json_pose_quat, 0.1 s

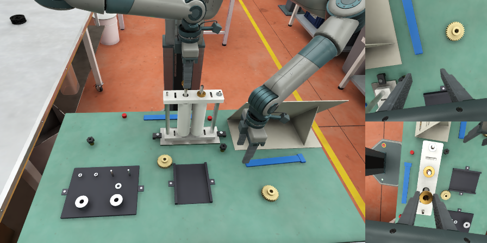R 445 -33 1080, 0 0 -100, 100 0 0, 32. L 625 177 888, 0 0 -100, 100 0 0, 72. Base. Camera 1111 -111 1602, -67 7 -74, 7 100 4
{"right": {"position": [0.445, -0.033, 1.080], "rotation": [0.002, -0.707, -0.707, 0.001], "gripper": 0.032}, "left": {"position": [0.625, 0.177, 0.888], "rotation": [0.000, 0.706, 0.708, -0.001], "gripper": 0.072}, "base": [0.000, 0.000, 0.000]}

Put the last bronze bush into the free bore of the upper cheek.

{"right": {"position": [0.446, -0.033, 1.077], "rotation": [0.002, -0.707, -0.707, 0.000], "gripper": 0.023}}
